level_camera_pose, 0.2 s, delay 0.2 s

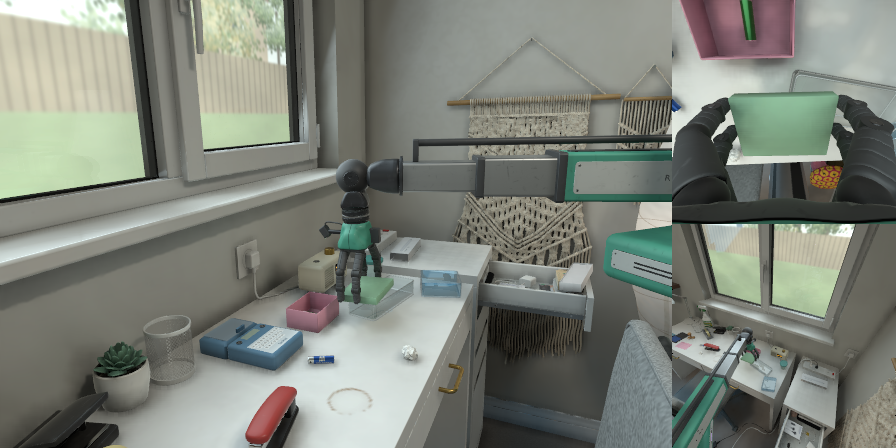R 46 360 955, 5 100 1, 42 -3 91, 114, tips 18 -66 147, 18 65 147, -18 64 147, -18 -65 147. Camera 446, -1 22 97, 100 3 0
R511590489505600501542497591114t500500500i500500500m500500500r500500500

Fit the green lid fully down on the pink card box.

R489590491509600502542494590111t500501500i500497501m500497501r500504501
